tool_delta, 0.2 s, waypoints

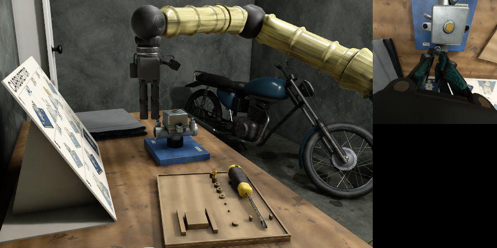R -97 224 871, -1 100 0, 11 0 -99, 13. Camera 1164, 0 28 96, 100 -1 0

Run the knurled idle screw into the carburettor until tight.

R501494499500500529506
